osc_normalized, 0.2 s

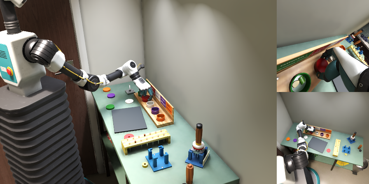R 542 -369 43, 1 -2 -100, -8 -100 2, 47, tips 14 14 124, 24 76 125, 5 77 124, -10 43 56, -22 42 51. Base. Camera -712 -1261 873, 71 54 -46, 58 -81 -6

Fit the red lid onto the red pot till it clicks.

[0.012, -0.008, 0.103, 0.000, 0.000, 0.000, 0.07, -0.015, -0.171, 0.037, 0.010, 0.077, 0.012, -0.001, 0.078, 0.014, 0.000, 0.000, 0.000, 0.000, 0.000, 0.000, 0.000, 0.000, 0.000]
